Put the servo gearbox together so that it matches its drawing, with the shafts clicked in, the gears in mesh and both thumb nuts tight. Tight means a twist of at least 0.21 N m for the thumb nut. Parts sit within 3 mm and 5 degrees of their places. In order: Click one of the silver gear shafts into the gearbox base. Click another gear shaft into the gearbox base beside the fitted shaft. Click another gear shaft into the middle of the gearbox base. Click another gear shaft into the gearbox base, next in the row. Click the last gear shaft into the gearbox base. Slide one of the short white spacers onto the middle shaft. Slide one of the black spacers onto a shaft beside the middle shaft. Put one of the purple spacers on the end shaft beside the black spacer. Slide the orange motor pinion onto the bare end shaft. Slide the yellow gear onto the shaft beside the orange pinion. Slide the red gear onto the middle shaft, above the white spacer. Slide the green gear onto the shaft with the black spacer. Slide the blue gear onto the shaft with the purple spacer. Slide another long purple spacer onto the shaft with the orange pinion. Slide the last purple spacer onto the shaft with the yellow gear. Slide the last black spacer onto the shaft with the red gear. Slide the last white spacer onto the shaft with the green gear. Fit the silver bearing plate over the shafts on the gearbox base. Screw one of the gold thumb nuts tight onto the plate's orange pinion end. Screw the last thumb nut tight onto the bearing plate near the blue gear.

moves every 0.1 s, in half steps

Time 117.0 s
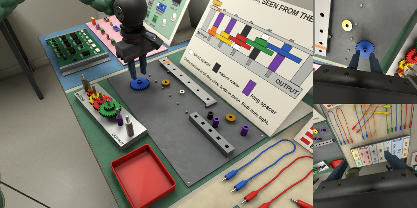C545 R555555271500600500550500414110e498540166 L480613400500600500423500436029e381548478

L497526499
L498532501
L498526501
L497514499
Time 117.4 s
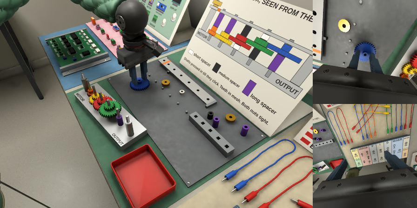C545 R555555271500600500550500413110e498540166 L480619400500600500423500436029e382552478

hold
hold
L498496501500500500471
hold
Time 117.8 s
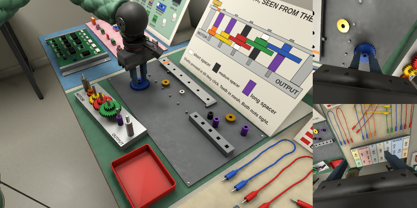C545 R555555271500600500550500413110e498540166 L480619399500600500423500436016e382552478

hold
hold
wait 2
L496482500e506488494
L496464498
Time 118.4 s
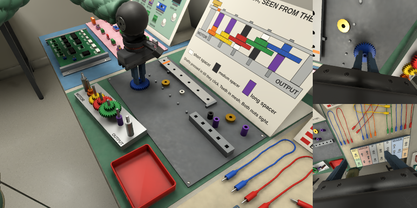C545 R555555271500600500550500413110e498540166 L480618400499600500423500436015e382550478

L494452485
L490452471
L485454446
L481458425
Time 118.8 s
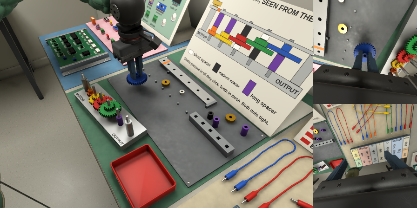C545 R555555271500600500550500413110e498540166 L478608393500600500423500436015e384545476

L479460417e544466472
L477460414
L476460412
L478464415
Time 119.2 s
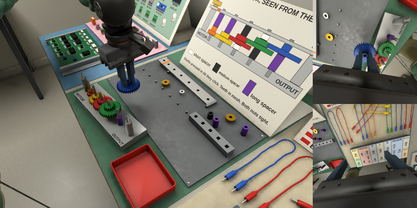C545 R555555271500600500550500413110e498540166 L474600374500600501423500436015e393537469

L478468415
L478474415e551470461
L480484431
L484492449
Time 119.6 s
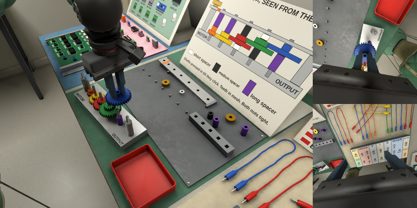C545 R555555271500600500550500414110e498540167 L470595356500600501423500436015e402530461

L491504473
L495514491
hold
L498502501
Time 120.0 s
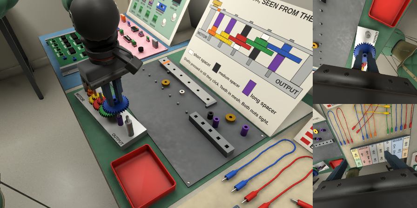C545 R555555272500600500550500414110e498540167 L469597352499600500423500436015e405531460

hold
hold
hold
hold
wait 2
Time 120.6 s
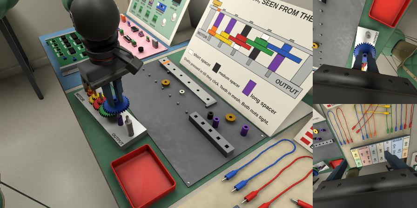C545 R555555271500600500550500413110e498540166 L469597352500600500423500436015e405530460

hold
L497506499500502500500
L497516499500504500500
L497518502499504498500
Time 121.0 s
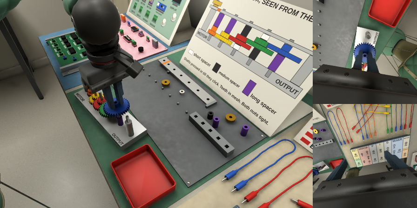C545 R555555271500600500550500413110e498540166 L469600352500600500422500437015e405532460

L497518502
L496524500
L497530499e514514496
L498526501
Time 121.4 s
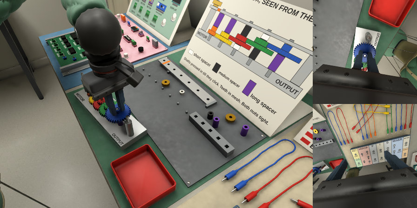C545 R555555271500600500550500413110e498540166 L469606352500600500422500438015e406534461

L497518499
hold
hold
L498500501
hold
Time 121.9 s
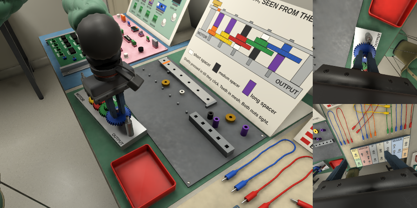C545 R555555271500600500550500413110e498540167 L469608352500600500422500438015e407535461

L497500502500500500514
hold
hold
hold
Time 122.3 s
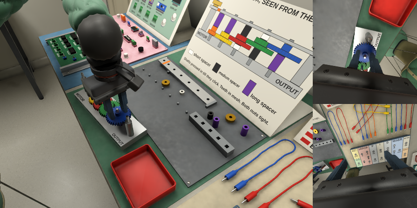C545 R555555271500600500550500413110e498540167 L469608352500600500422500438029e407536461

L497480499
L497454499
L504444500
L518454499
